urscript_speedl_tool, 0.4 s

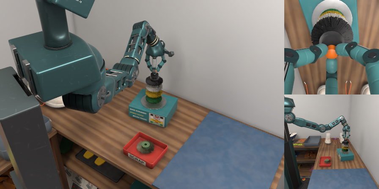R 65 772 1241, 0 100 0, -92 0 -39, 14, tips 0 -16 152, 13 8 152, -13 7 152. Base. Camera 1839, 0 60 80, 100 0 0

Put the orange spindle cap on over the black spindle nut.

speedl(in_tool([0.000, 0.000, 0.008, 0.00, 0.00, 0.00]), a=5)
rq_move(223)
set_thumb([0.000, -0.026, 0.010])
set_index([0.031, 0.020, 0.015])
set_middle([-0.033, 0.019, 0.016])
set_base([0.000, 0.000, 0.000])
